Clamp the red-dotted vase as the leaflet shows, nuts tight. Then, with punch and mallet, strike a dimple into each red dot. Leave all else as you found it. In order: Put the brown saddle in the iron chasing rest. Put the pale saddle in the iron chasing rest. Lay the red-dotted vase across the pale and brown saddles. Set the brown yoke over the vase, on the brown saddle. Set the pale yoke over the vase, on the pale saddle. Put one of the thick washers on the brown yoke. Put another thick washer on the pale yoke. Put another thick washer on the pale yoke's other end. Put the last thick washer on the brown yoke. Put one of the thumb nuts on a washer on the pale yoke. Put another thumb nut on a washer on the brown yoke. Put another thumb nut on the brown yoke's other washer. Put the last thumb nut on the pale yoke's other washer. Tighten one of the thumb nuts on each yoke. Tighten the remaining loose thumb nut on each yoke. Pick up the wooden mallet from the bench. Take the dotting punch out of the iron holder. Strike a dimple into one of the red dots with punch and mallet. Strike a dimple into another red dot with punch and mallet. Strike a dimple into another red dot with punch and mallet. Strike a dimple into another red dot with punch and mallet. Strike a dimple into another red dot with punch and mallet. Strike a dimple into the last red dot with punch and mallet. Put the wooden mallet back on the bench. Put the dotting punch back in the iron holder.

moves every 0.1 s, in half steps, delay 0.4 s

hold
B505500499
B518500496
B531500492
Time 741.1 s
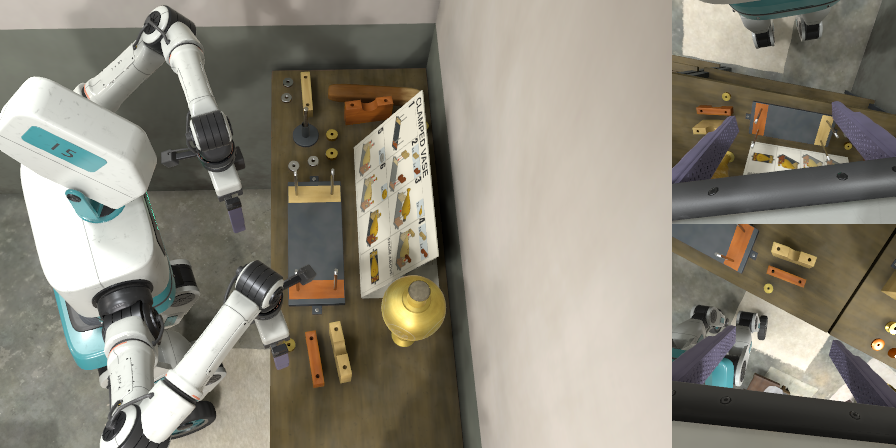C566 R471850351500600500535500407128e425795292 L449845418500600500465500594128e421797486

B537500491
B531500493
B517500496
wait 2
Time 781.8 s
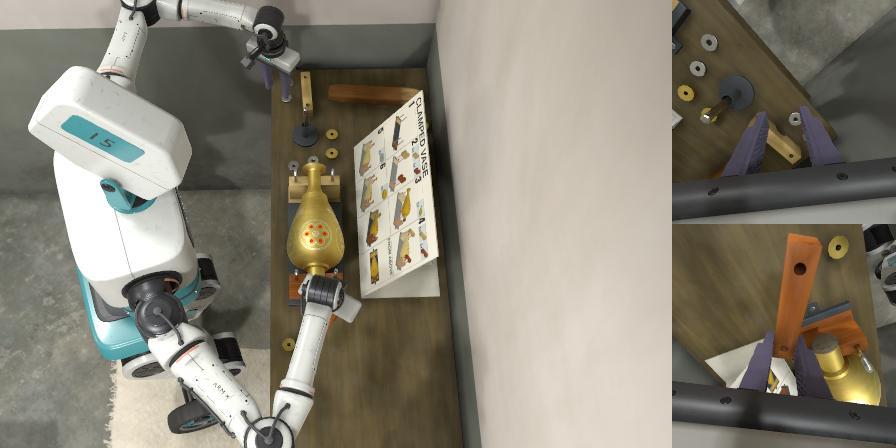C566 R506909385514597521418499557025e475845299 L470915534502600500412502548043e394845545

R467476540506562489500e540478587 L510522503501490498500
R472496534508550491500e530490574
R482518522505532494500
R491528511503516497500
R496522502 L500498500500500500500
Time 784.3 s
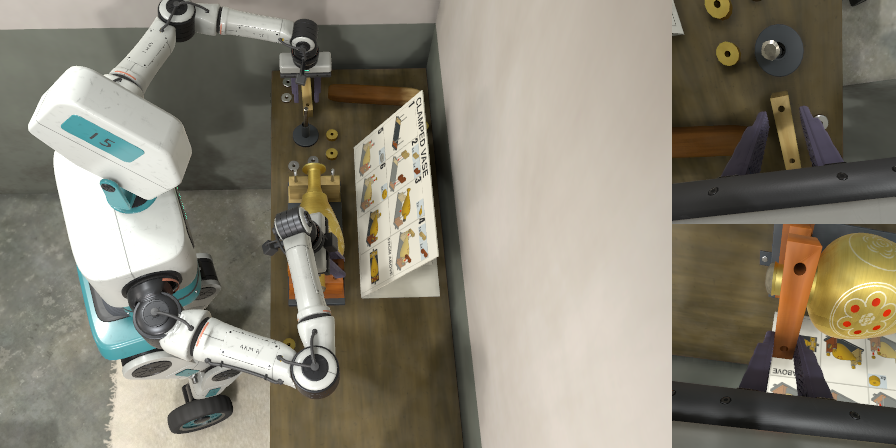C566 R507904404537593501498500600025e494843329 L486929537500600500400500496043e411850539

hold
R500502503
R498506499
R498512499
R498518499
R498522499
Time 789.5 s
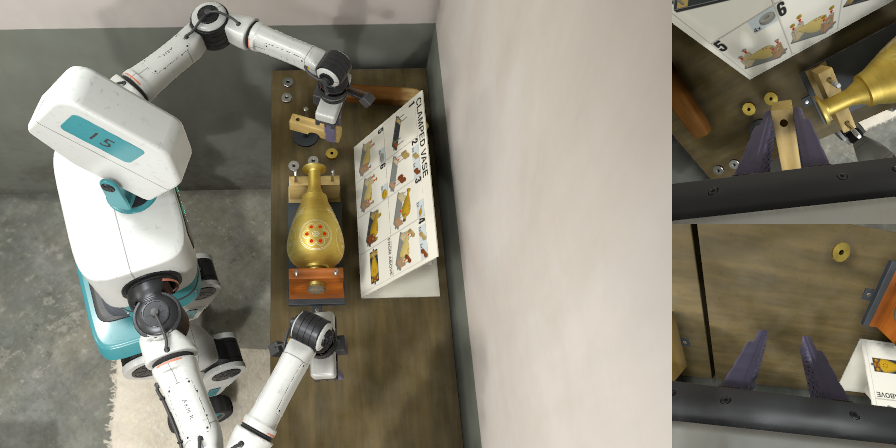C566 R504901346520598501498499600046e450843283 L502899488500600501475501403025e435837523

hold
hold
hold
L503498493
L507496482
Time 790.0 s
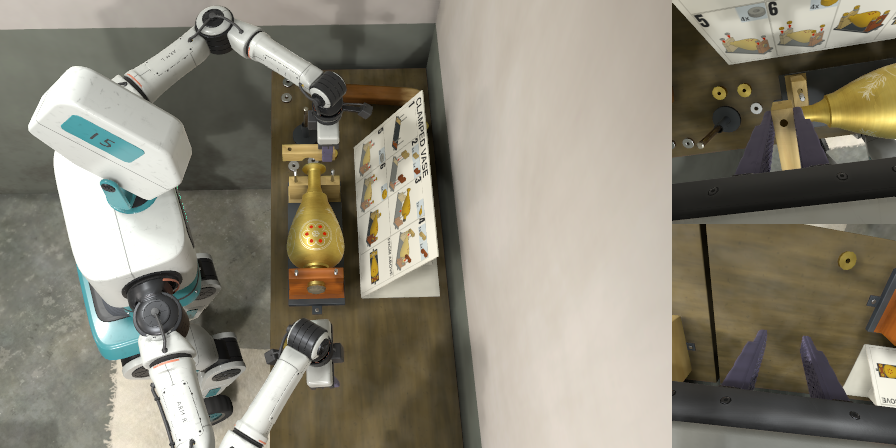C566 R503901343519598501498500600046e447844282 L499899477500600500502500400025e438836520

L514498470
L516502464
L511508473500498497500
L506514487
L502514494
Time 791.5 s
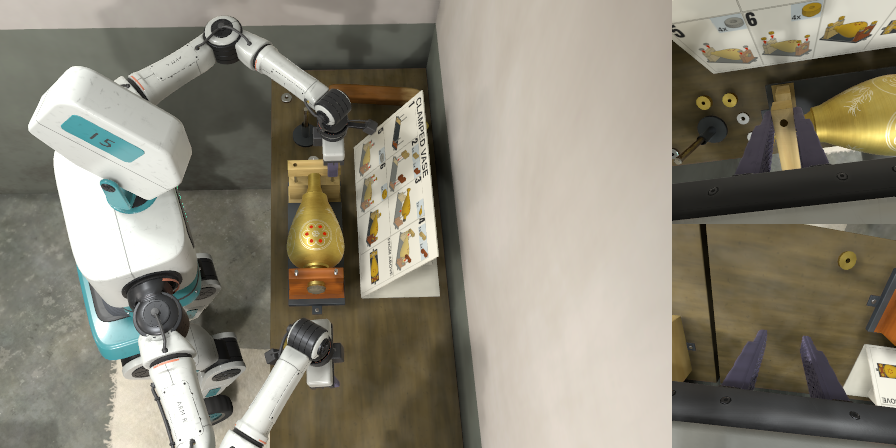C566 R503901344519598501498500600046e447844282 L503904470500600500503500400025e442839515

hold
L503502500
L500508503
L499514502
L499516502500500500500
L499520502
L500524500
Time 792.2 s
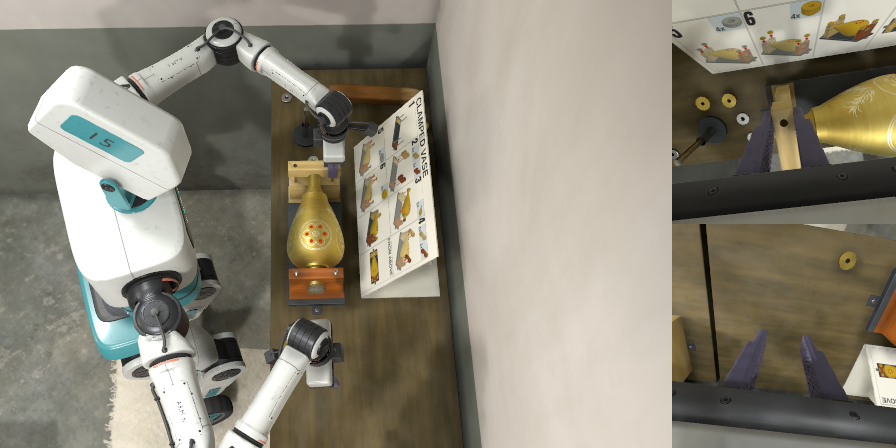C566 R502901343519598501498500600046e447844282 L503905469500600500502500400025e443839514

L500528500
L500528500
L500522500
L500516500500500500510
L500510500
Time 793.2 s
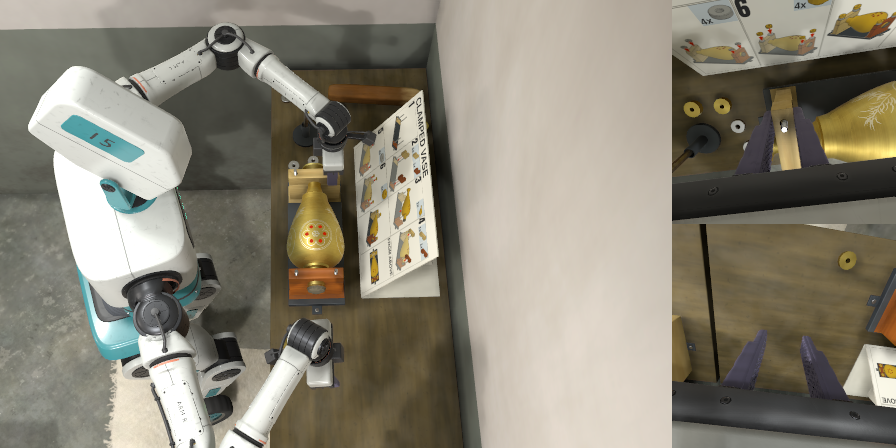C566 R503901343519598501498500600046e447844282 L502916470500600500503500400025e442845515

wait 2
L500480500
L500458500
L497434503
L493420512500498503510
L480436538500496510500
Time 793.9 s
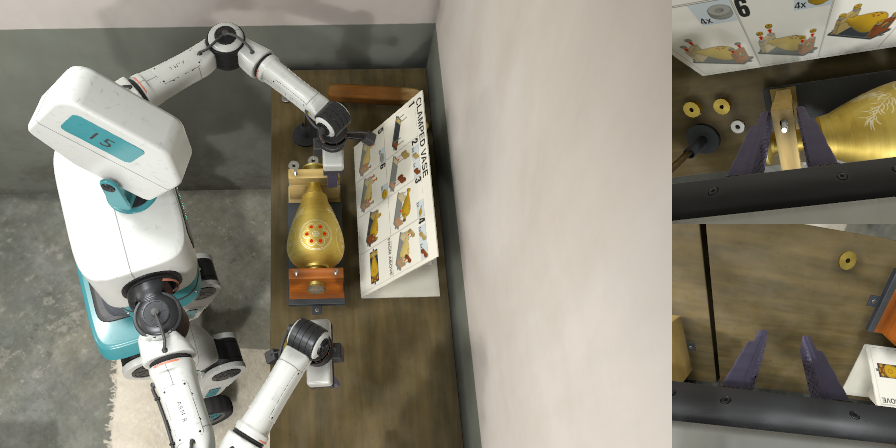C566 R503901343519598501498500600046e447844282 L503915470500600500503500400035e442844515

L467470566497494516500
L459510583498494519500
L456546583498494519500
L463582568499494517500
L474608548500496513500
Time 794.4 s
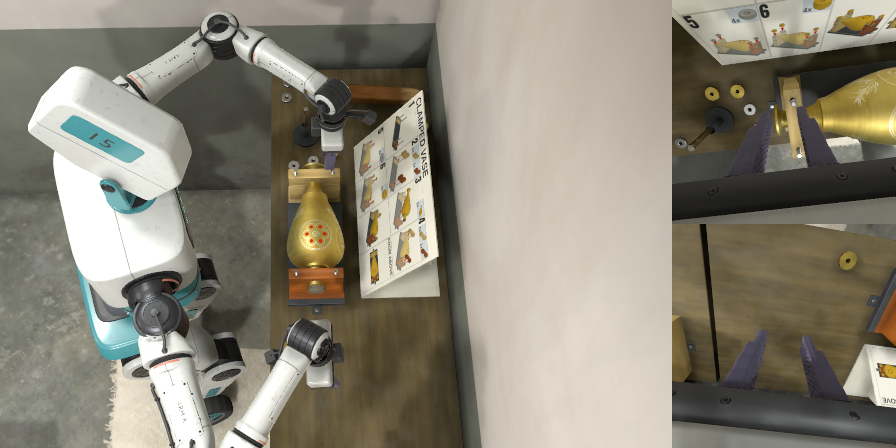C566 R503901343519598501498500600046e447844282 L499899478494600499505500400045e439837519

L485618529e492544507
L493614515500498503500
L497584507
L499554502
L500526500
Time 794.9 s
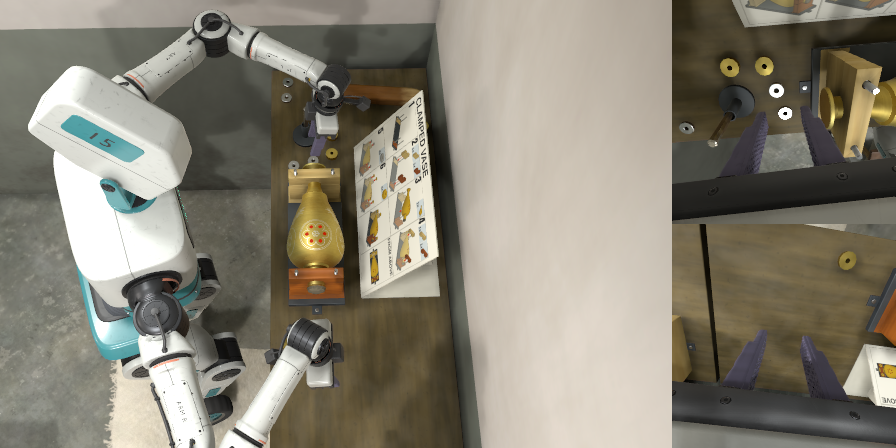C566 R503901343519598501498500600046e447844282 L490922494482598498510499400045e434847525

hold
hold
hold
L503512503
L503524505
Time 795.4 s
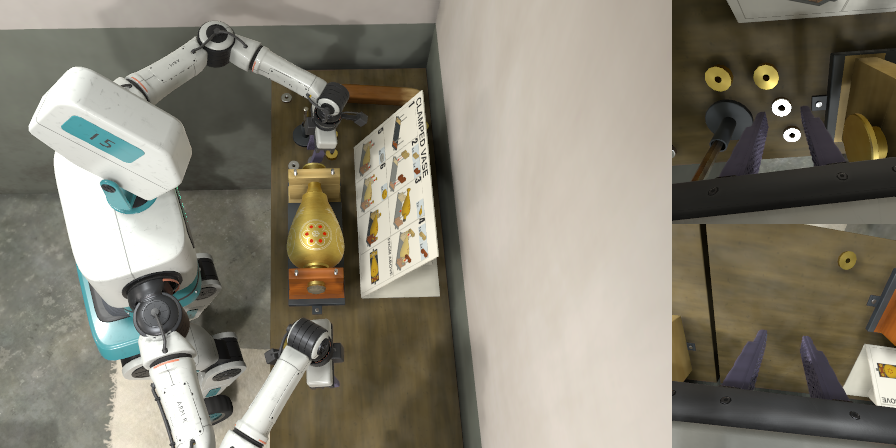C566 R503901343519598501498500600046e447844282 L490935495481598497510499401045e434853524

L502528504
L502524501501502498460
L498516499501502498460
L500508497500500500460
L500502500500498500465
L500502500500500500500
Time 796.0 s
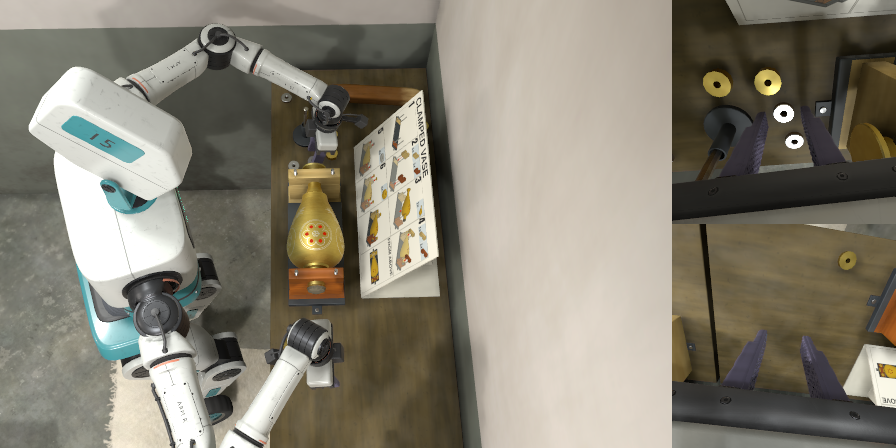C566 R503901343519598501498500600046e447844282 L490939496481598497511500401045e435855523

hold
hold
hold
hold
hold
hold
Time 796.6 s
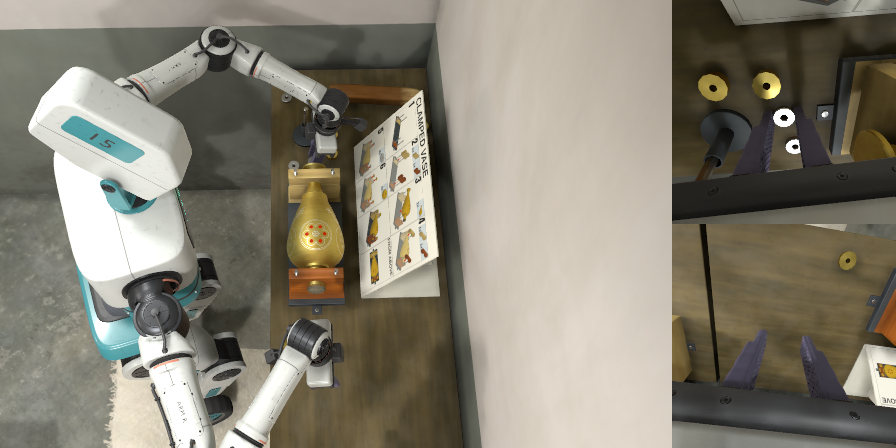C566 R502901343519598501498500600046e447844282 L490941496481598498510500400028e435856523

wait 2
L500482500
L500460500
L501424498
L498394496500498500500
L493378489500496500500
L488376480500494503500
L481380466500492503500
L473390450500488500500
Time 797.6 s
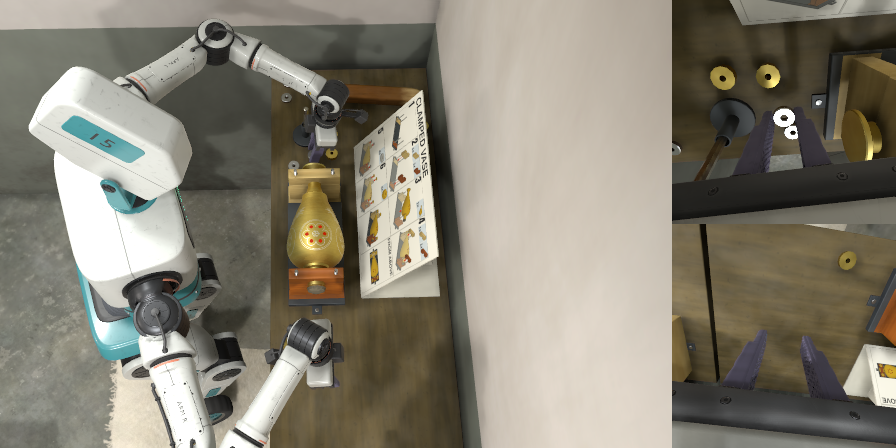C566 R503901343519598501498500600046e447844282 L490926495482598498510500401028e433849525

L460416429500482500500
L451444409499476502500
L449478394499472502500
L452504384500470500500e521492481
L463514377499470502500e535494466
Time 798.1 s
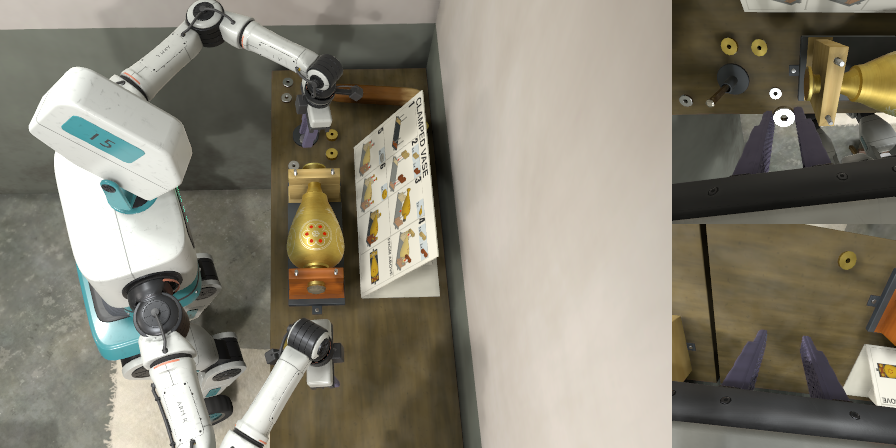C566 R503901343519598501498500600046e447844282 L485897486483598497519500402028e432838526

L477516373497470500500e545496454
L489518370497468500500e552496439
L498516369497468500500
L508516370497468500500
L514516372498470499500
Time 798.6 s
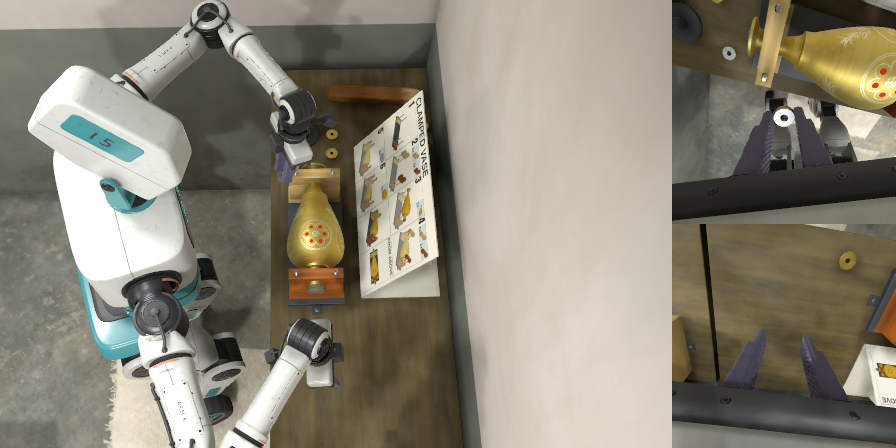C566 R503901344519598501498500600046e447843282 L472895452484598493547501412028e439833519

L518514376498470499500
L521512385497472500500
L518510414497480500500
L513508446498488499500
L507502475498494499500
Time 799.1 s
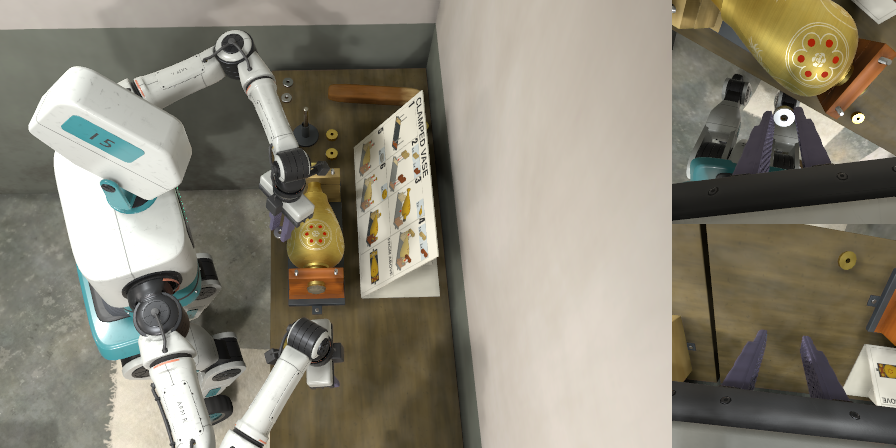C566 R503901343519598501498500600046e447844282 L472899421486598488568501427028e450833500

hold
L503500500
hold
L503500500
L516498500
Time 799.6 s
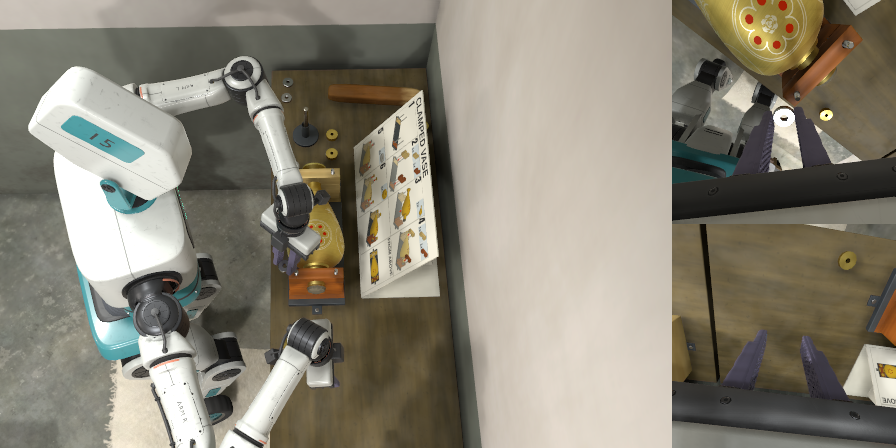C566 R503901343519598501498500600046e447844282 L475900404488598486577500437028e456833484

L530498498
L528506497
L523514498
L513514500
L503512500
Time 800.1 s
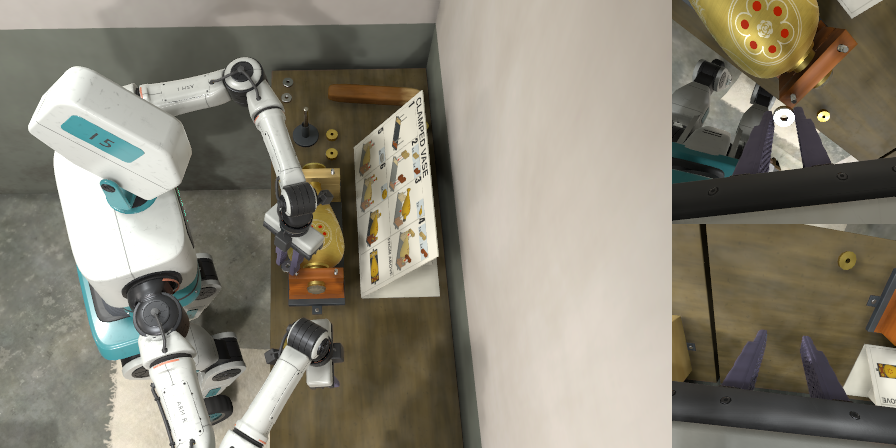C566 R502901343519598501498500600046e447844282 L478900404488598486577500436028e456833482

L500514500
L500514500
L500514500
L500512500
hold
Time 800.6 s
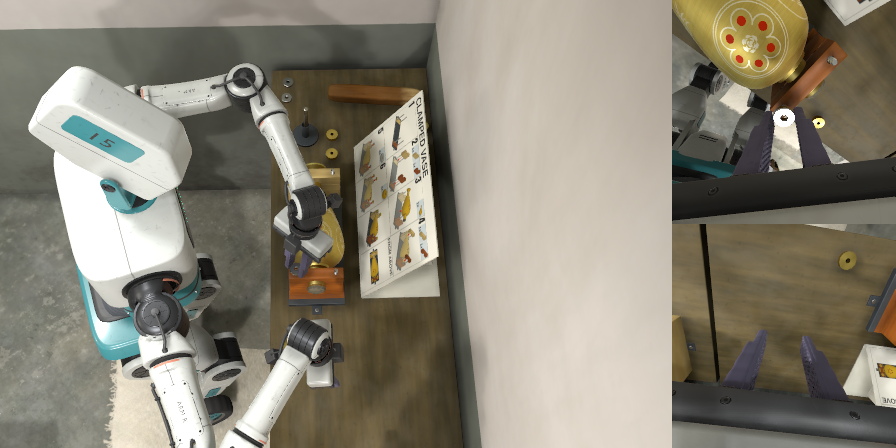C566 R503901343519598501498500600046e447844282 L481904403488598486577500436028e457835481

hold
hold
L500508500
L500514500500500500514
L500512500
L500506500
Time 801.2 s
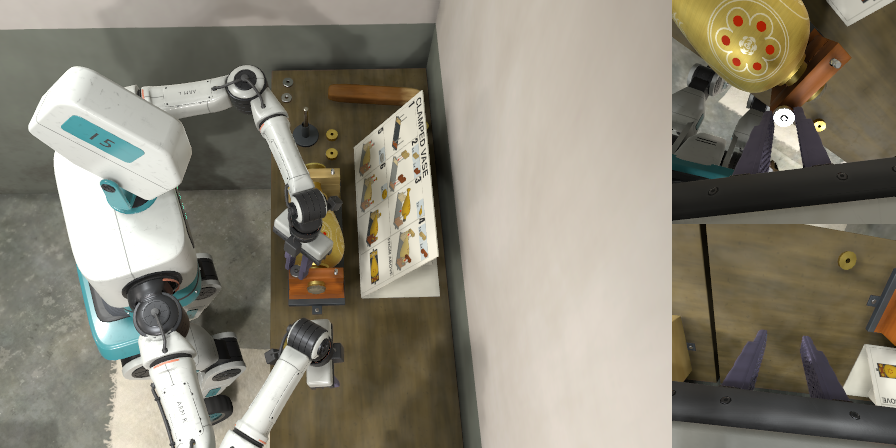C566 R503901343519598501498500600046e447844282 L481906403488598486577500436028e457837481

L500504500
hold
hold
hold
hold
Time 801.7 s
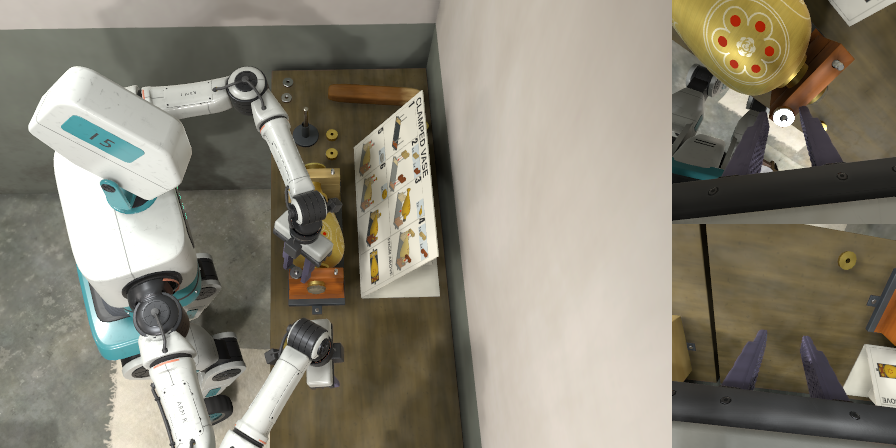C566 R503901343519598501498500600046e447844282 L481909403488598486577500436042e457838481

hold
L500482500
L499464504500498500504
L500450523503494500500
L497444549503488500500
L494450580506480499500
L491460606507472501500
L490470621510470500500
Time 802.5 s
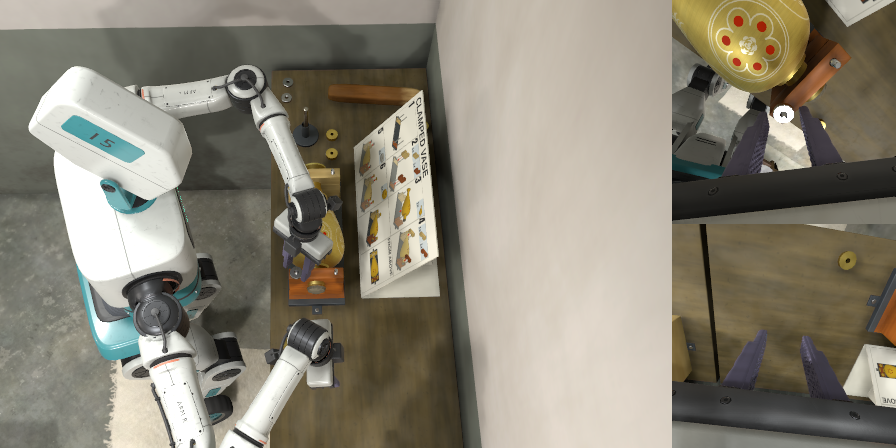C566 R503901343519598501498500600046e447844282 L481905403488598486578500437042e457836481

L490478623510470500500
L490482623508468499500
L492486625508468499500
L491496626508468499500
L489508625508468499500
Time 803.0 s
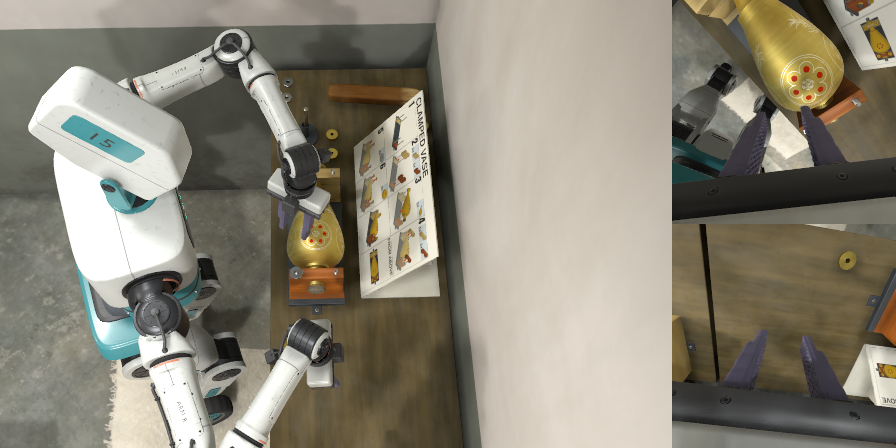C566 R503901344519598501498500600046e447844282 L480893427492599489589502454046e449827500

L490524621508470499500
L492542615508472499500
L493566600507474498500
L495588583505478497500
L495602563504484498500
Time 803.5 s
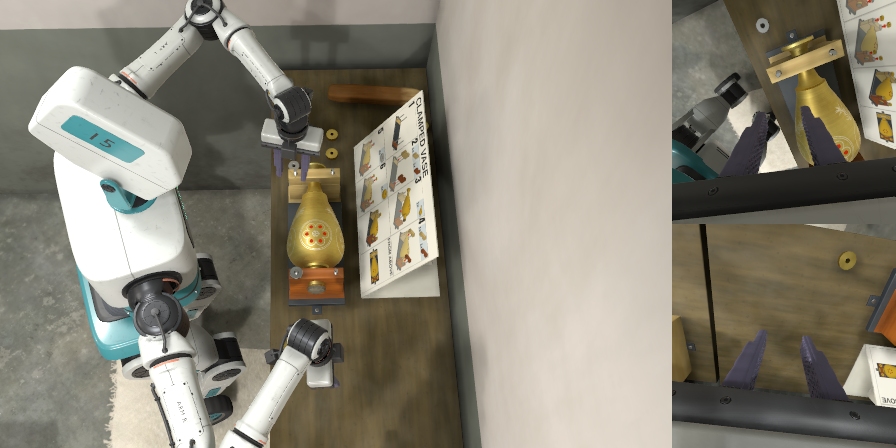C566 R503901343519598501498500600046e447844282 L478891461497600494599502483046e432826523

L496610546504488498500
L499614530504492498500
L499608517e506540499
L499580507
L500548503
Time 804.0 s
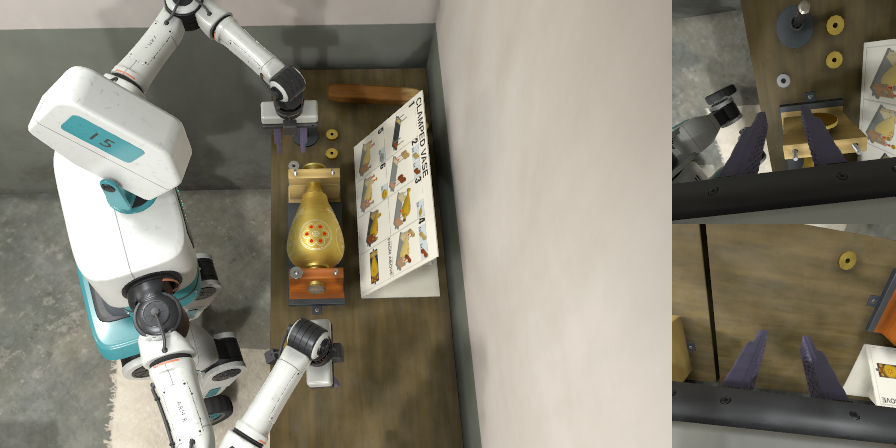C566 R502901344519598501498500600046e447844282 L477910487499600498600501506046e419836535

R498500499 L500522500
L500506500
hold
L500500500500498500500
hold
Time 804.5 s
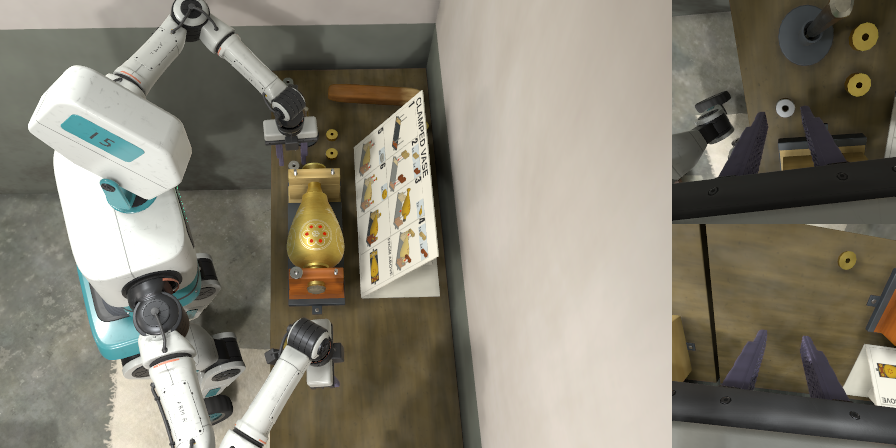C566 R503901343519598501498500600046e447843282 L477936491500600500600500509046e420846535

hold
L503512503
L505524507
L502528504
L500524500500500500460
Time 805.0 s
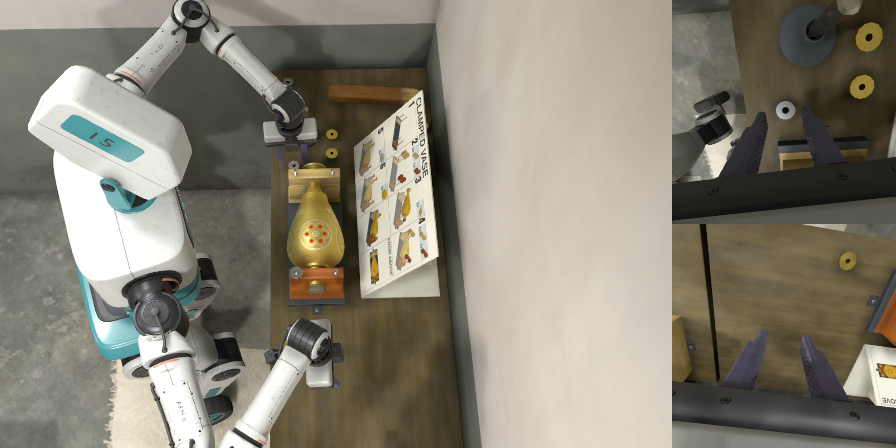C566 R502901343519598501498500600046e447843282 L477936491500600500599500510046e420846535

L500516500500500500460
L500508500500500500460
L500502500500500500469
hold
hold
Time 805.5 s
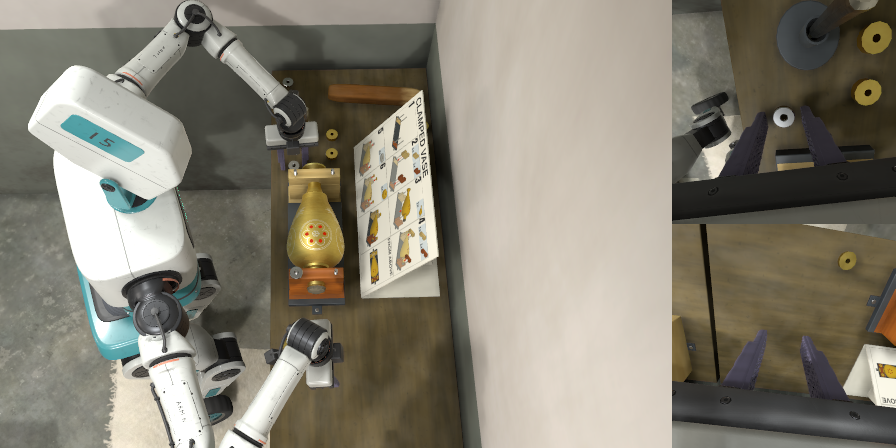C566 R502901343519598501498500600046e447843282 L477942492500600500599500510042e421849535

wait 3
L500484500
L500458500500502500500
L503420497500504500500
L505392494500508500500
L510378485500520500500e504442495
L515380471500532500500
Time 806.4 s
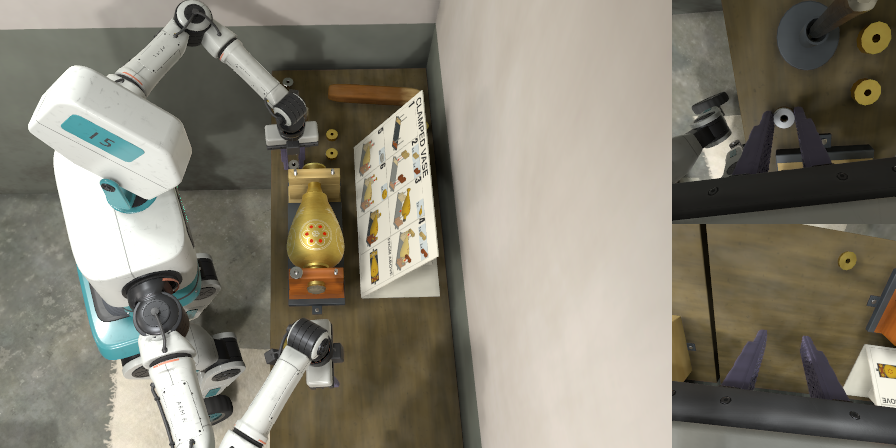C566 R502901343519598501498500600046e447843282 L477939492500600500599500510029e421849535

L522398456502548501500
L527424450500558503500
L524456458500548500500
L515480471498532499500
L509494486498516499500
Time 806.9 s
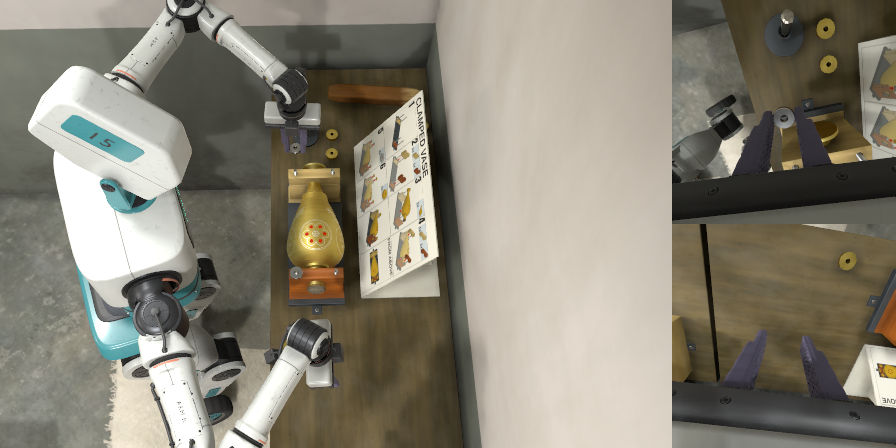C566 R502901343519598501498500600046e447844282 L480910487501600500600499490029e420836535

hold
hold
hold
L495498491
L488498477
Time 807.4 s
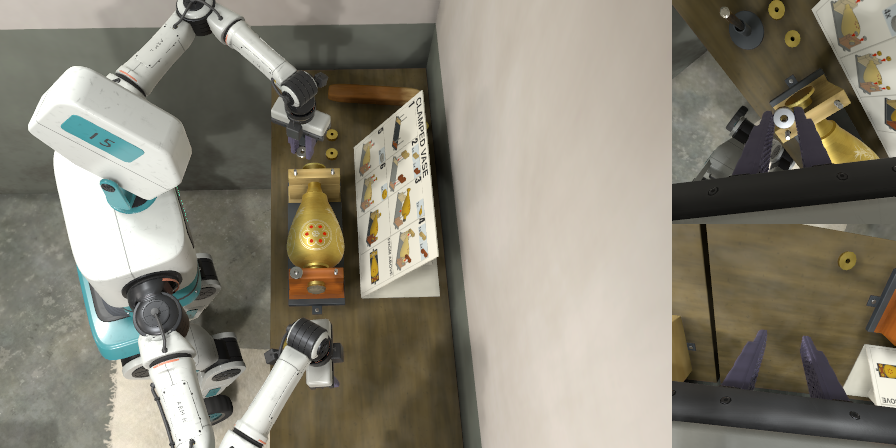C566 R502901343519598501498500600046e447844282 L484901479500600500591500459029e428832529

L483498463
L481498456
L486506466
L494514479
L496516492499500502500
L498512499
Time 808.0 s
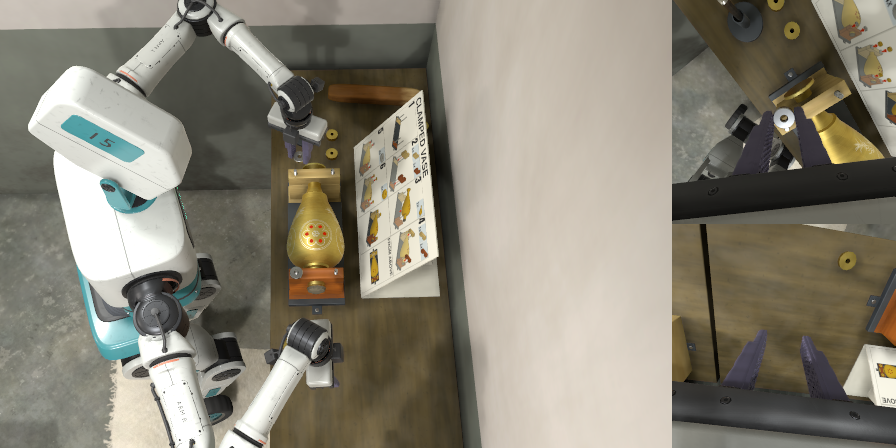C566 R502901343519598501498500600046e447844282 L482901474500600500591500459029e429831528

L500512500
L500514500
L500514500
L500512500
hold
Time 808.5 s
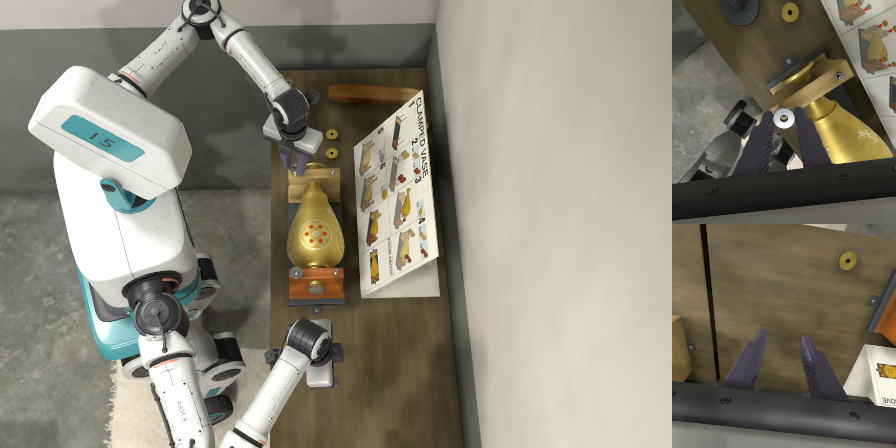C566 R502901343519598501498500600046e447844282 L480904469500600500591500459029e431832526

L500502500
hold
hold
L500506500
L500514500500500500513
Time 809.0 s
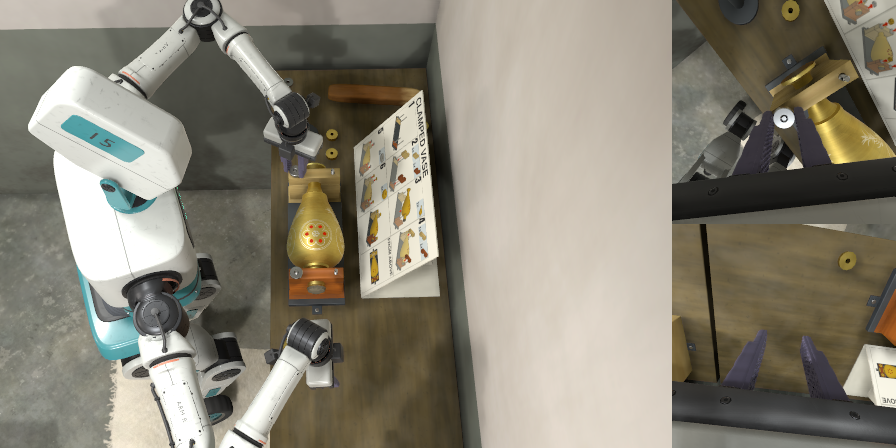C566 R502901343519598501498500600046e447844282 L480907469500600500591500459029e431834526

L500514500
hold
L500502500
hold
hold
hold
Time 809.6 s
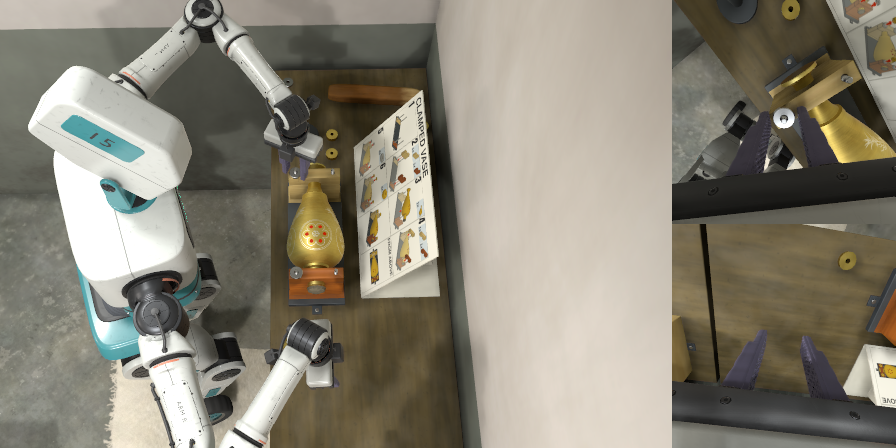C566 R502901343519598501498500600046e447844282 L480909469500600500591500459042e431835526

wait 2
L500482500
L497466503500502500504
L493458515503512500500e489476504
L485460529502524501500e476476514
L472480554503542503500
L461504577505558504500
L455524587505568504500
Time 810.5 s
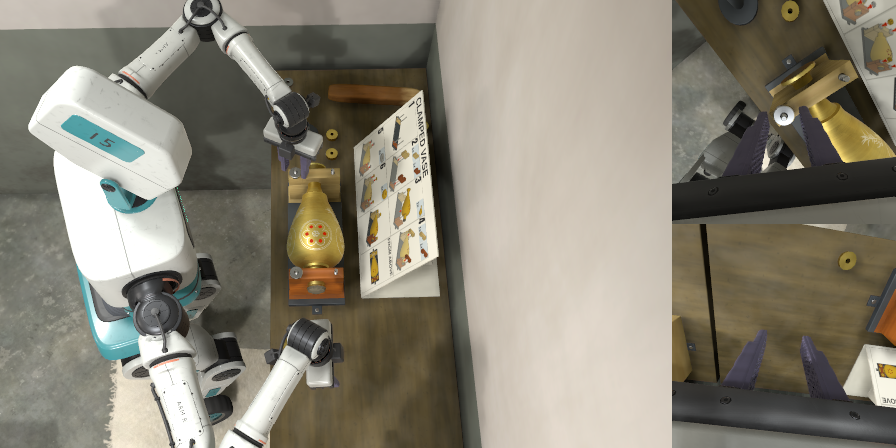C566 R502901343519598501498500600046e447844282 L480906469500600500591500458042e431833527

L455534590503572505500
L461540592505572507500
L469544593505572507500
L479544593504574508500
L487542595504574508500e459510513
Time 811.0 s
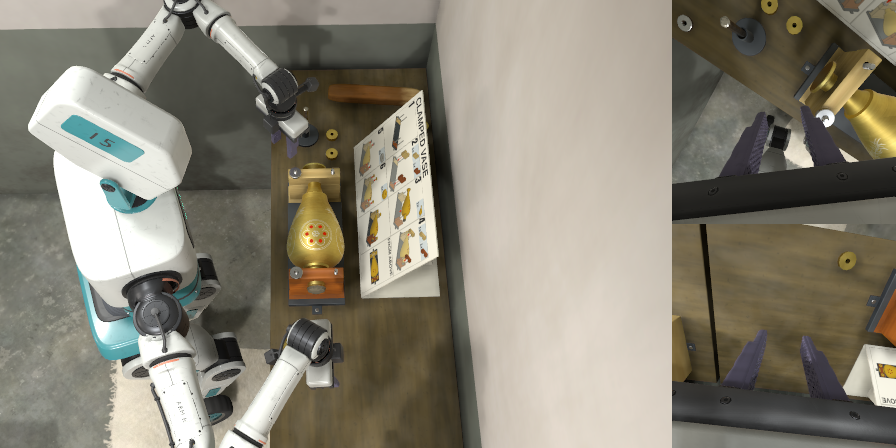C566 R502901343519598501498500600046e447844282 L472903486499600503565503424046e418833535

L497542596504572508500
L502542597504572508500
L506542597502574510500
L510542596502574510500
L514542597502572510500
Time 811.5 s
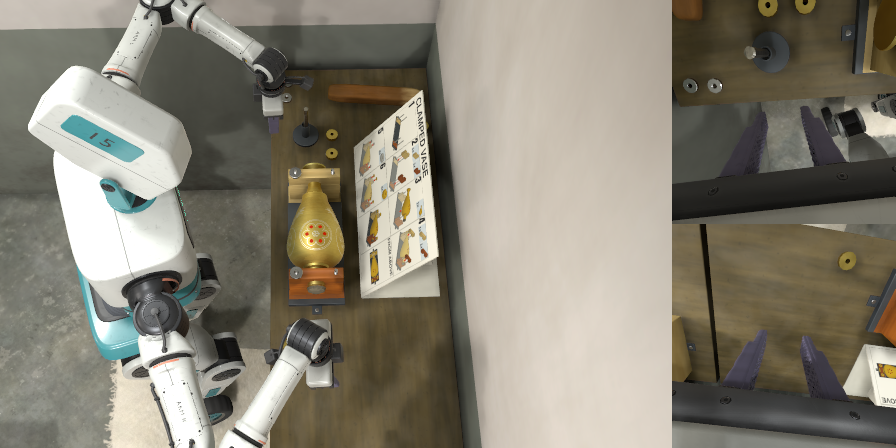C566 R502901343519598501498500600046e447844282 L465915512496600508501508400046e402839543

L517542596501572511500
L520540593503570513500
L522536587504564511500
L518528564502548507500
L513518538501532506500
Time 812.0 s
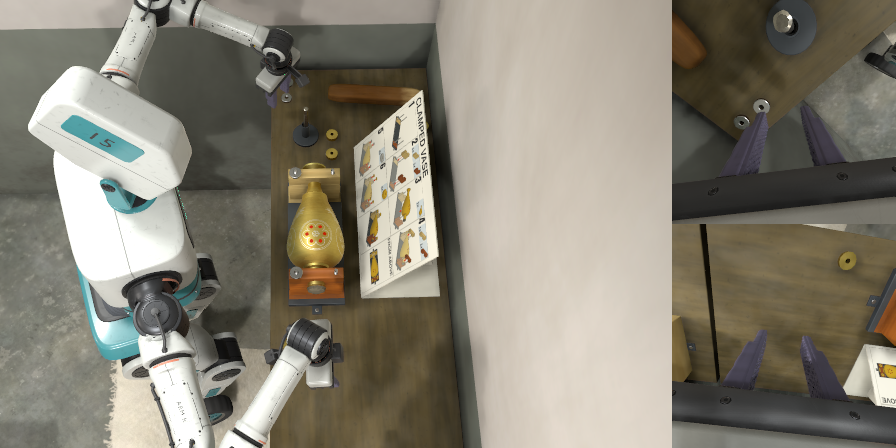C566 R502901343519598501498500600046e447844282 L467926538495599513437507422046e399843544

L508506519
hold
L501500498501502498500
hold
L500500500500500500500
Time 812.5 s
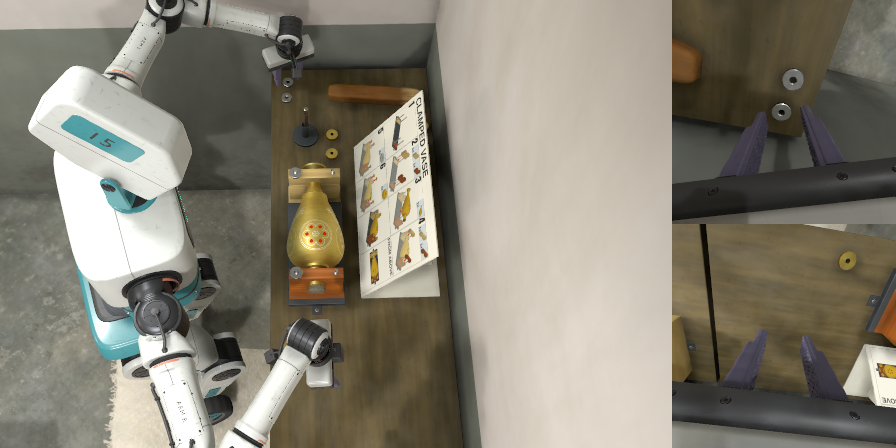C566 R502901343519598501498500600046e447844282 L472935558493598517407500463046e405847542

hold
hold
L500512500
L499524502
L497528503
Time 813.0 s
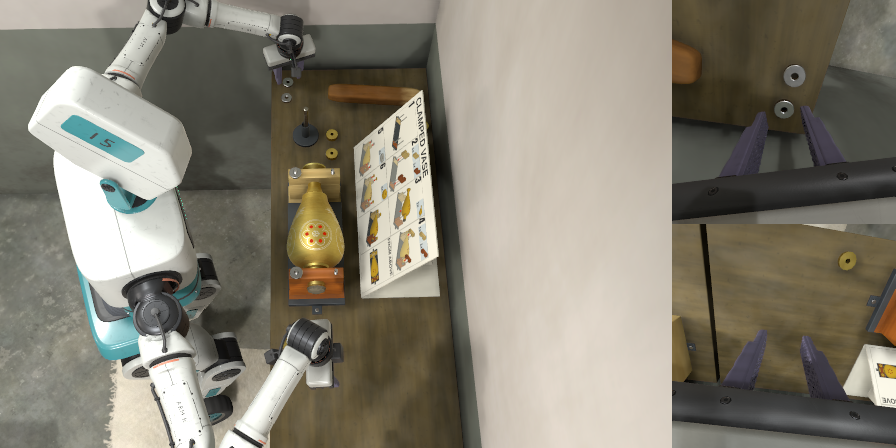C566 R502901343519598501498500600046e447844282 L472935559493598518406500465046e405847542

L499524502500500500460
L498518499500500500460e504498498
L500508500500500500460
hold
L500500500500500500465
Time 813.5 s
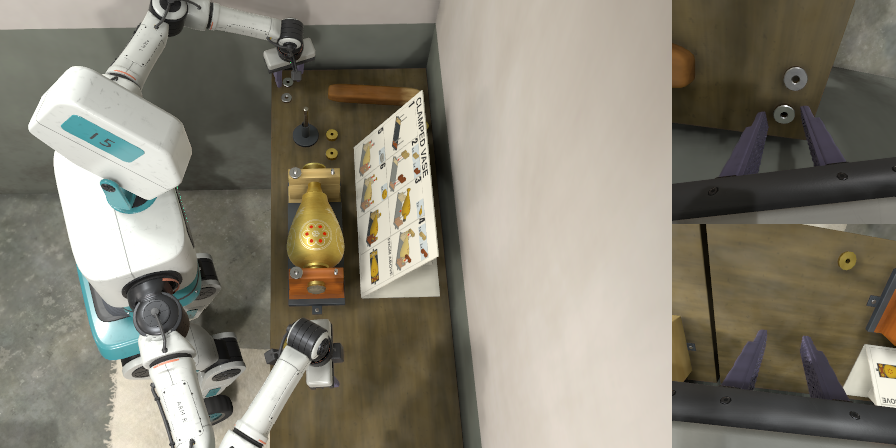C566 R502901343519598501498500600046e447844282 L472940559493598518406500465046e406848542

hold
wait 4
L500484500
L503462497
L515436484
L531422466
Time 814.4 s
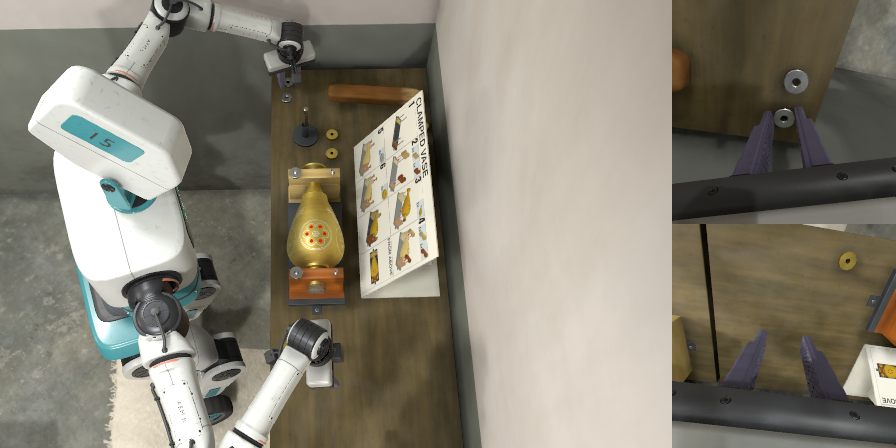C566 R502901343519598501498500600046e447843282 L472942559493598518406500465028e407848541

L551424443
L565434426
L572444417
L573452413
L568454406
